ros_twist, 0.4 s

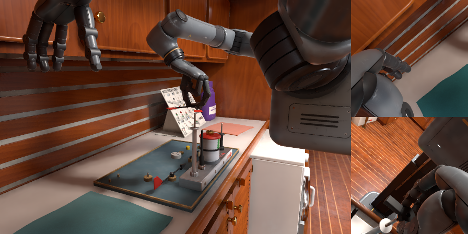R 377 -56 282, 0 1 -100, -99 -13 0, 19, tips 17 27 123, 25 64 124, 6 62 124, -14 43 57. L 428 335 398, 0 0 -100, -100 0 0, 96, tips 17 13 122, 29 -106 123, 6 -107 125, -18 -107 121. Base. Camera 48 630 390, 49 -85 -20, -87 -50 -1

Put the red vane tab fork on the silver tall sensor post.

right_twist: {linear: {x: 0.000, y: -0.002, z: -0.032}, angular: {x: 0.00, y: 0.00, z: 0.00}}
right_gripper: {position: 0.005}
right_thumb: {thumb_x: 0.000, thumb_y: 0.000, thumb_z: 0.000}
right_index: {index_x: 0.000, index_y: 0.000, index_z: 0.000}
right_middle: {middle_x: 0.000, middle_y: 0.000, middle_z: 0.000}
right_ring: {ring_x: 0.000, ring_y: 0.000, ring_z: 0.000}
left_twist: {linear: {x: 0.000, y: 0.000, z: 0.000}, angular: {x: 0.00, y: 0.00, z: 0.00}}
left_gripper: {position: 0.096}
left_thumb: {thumb_x: 0.000, thumb_y: 0.000, thumb_z: 0.000}
left_index: {index_x: 0.000, index_y: 0.000, index_z: 0.000}
left_middle: {middle_x: 0.000, middle_y: 0.000, middle_z: 0.000}
left_ring: {ring_x: 0.000, ring_y: 0.000, ring_z: 0.000}
cmd_vel: {linear: {x: 0.000, y: 0.000}, angular: {z: 0.000}}
